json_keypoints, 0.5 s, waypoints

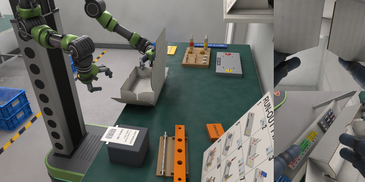R 322 -209 914, 16 70 -69, 44 58 69, 55, tips 0 -35 145, 12 36 146, -12 37 146. L 470 46 880, 12 -98 -16, 99 14 -8, 55, tips 0 37 146, 12 -36 147, -12 -34 146. Base. Camera 780 -1059 1417, -29 81 -51, 95 30 -7
{"right": {"points": [302.4, -293.5, 997.2, 305.3, -230.8, 888.3, 337.9, -187.6, 939.6], "thumb": [0.0, -35.4, 145.1], "index": [11.5, 36.0, 146.3], "middle": [-11.5, 36.6, 146.4]}, "left": {"points": [454.9, 164.0, 899.4, 506.5, 51.6, 877.5, 432.7, 41.4, 883.3], "thumb": [0.0, 36.6, 145.6], "index": [11.5, -36.1, 146.9], "middle": [-11.5, -34.4, 146.0]}, "base": [0.0, 0.0, 0.000]}

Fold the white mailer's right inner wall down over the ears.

{"right": {"points": [248.9, -347.1, 929.4, 281.1, -275.8, 831.1, 340.8, -280.7, 875.2], "thumb": [0.0, -37.1, 145.5], "index": [11.5, 35.0, 146.3], "middle": [-11.5, 35.8, 147.0]}, "left": {"points": [452.4, 164.2, 893.3, 503.7, 51.6, 872.2, 431.2, 41.6, 876.8], "thumb": [0.0, 36.1, 145.6], "index": [11.5, -34.0, 146.1], "middle": [-11.5, -34.8, 146.0]}, "base": [0.1, 0.0, 0.001]}
